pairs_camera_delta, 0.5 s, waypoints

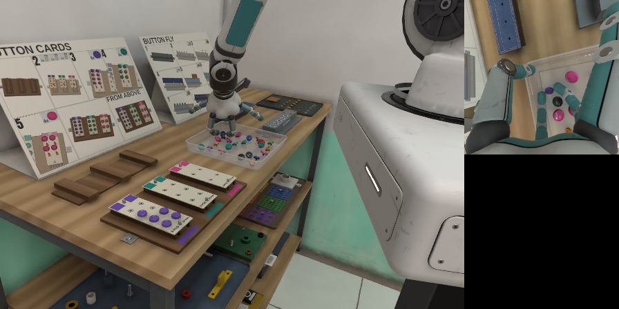R -25 -91 1084, -1 56 83, -13 82 -55, 46, tips 0 -31 146, 112 -36 130, 18 25 146, -18 25 146, -111 -36 131. Base. Camera 393, 8 -91 -41

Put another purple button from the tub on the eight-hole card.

position x=-2 y=+5 z=-2 rotation rx=+0.0 ry=+0.0 rz=+0.0 grip=-19 thumb thumb_x=+0 thumb_y=+7 thumb_z=+0 index index_x=+0 index_y=+0 index_z=+0 middle middle_x=-3 middle_y=-5 middle_z=+0 ring ring_x=+4 ring_y=-5 ring_z=+0 little little_x=-1 little_y=-1 little_z=-1
